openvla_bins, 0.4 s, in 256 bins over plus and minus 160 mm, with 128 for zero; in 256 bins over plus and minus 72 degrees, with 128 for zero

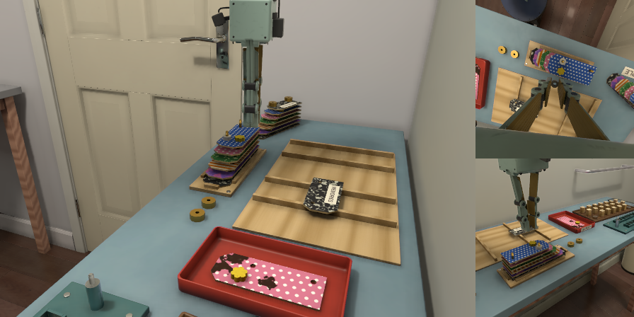R 32 -98 820, -1 92 39, 18 -38 91, 19. Camera 1302, 1 -91 -41

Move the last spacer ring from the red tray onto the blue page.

114 104 189 128 128 128 22
